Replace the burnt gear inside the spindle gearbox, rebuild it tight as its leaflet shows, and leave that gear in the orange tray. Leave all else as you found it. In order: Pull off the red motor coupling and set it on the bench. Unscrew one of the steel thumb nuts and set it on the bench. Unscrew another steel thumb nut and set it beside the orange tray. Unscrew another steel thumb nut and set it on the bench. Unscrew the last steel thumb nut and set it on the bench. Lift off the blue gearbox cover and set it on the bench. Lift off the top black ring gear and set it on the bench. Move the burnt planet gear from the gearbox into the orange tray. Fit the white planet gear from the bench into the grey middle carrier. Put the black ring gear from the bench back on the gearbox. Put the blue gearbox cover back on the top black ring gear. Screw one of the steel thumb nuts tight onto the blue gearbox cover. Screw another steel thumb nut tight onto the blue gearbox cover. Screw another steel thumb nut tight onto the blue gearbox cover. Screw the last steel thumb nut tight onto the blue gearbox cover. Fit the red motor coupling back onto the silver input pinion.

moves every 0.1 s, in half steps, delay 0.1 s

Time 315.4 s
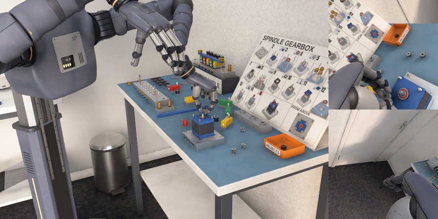C523 R494553430500600500587500451096t515488623i521606624m504606625r487607622l472604602e410540405 L530622528500600501402499519006t516464624i524443625m506443625r490460561l479460555e515541606

L500498500500592500500r500499497l500499498e471486557
L500500500498580501500e479472528
L500500500498570501500
L499498498498558501500m500505498r499499499l500499499
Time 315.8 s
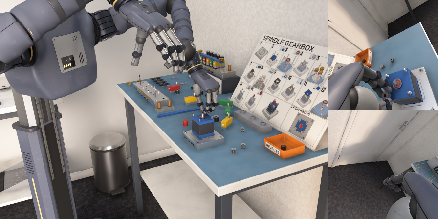C523 R494553431500600500587500451096t515488623i521606624m504606625r487607622l472604602e410540405 L530622528500600501438499579006t515464624i524443625m506442625r490460558l479460553e509538619

L500498500498548501500
L502498499499542498500e501494495
L501500497499542498500t498494498i499503499m501503499r500499499l500499499e502526508
L500500500500544500500r500498499e504550514
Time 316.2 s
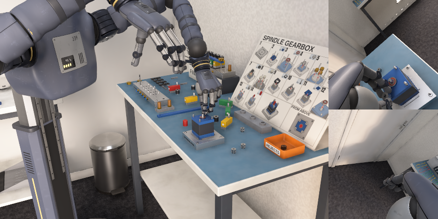C523 R494553430500600500587500451096t515488623i521606624m504606625r487607622l472604602e410540405 L530622528500600500473500596006t515464624i524443625m505442625r490459557l478459552e508533618

L500500500500554500500t498492497e506562510
L500500500500564500500t498493498
L500498500500570500500t499492497
L499500498500584500500t499491497i499504499m500504498
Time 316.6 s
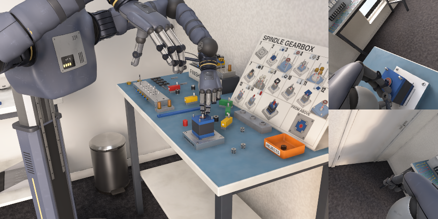C523 R494553431500600500587500451096t515488623i521606624m504606625r487607622l472604602e410540405 L531622528500600501513499599007t515464624i524443625m506442625r490457556l478458551e510544620

L499500498498598501500t500490497i499505499m500505498
L499500498498606501500e533514418
L499500498500608500500
L499498498502610499500
